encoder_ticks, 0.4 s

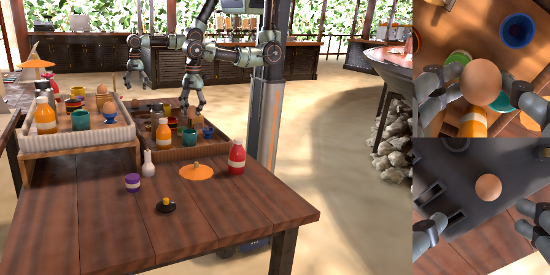R joints 21 5 69 5 -90 28, 531 -281 890, 0 0 -100, 86 -50 0, 68, tips 0 -43 145, 12 42 147, -12 42 147. L joints -3 10 103 11 -99 -58, 403 286 909, 0 -1 -100, -50 86 -1, 35, tips 0 27 146, 12 -26 147, -12 -25 146. Torso joints 890. Base. Camera 781 1391 1259, -34 -86 -37, -93 36 3
2288,2109,2839,2103,1019,2369,68,0,-43,145,12,42,147,-12,42,147,2014,2163,3214,2168,921,1393,35,0,27,146,12,-26,147,-12,-25,146,890,0,0,2048

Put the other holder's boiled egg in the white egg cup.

2333,2098,2698,2092,1115,2364,57,0,-38,145,12,37,147,-12,37,147,1922,2227,3287,2229,947,1425,20,0,22,144,12,-21,146,-12,-21,146,890,0,0,2048
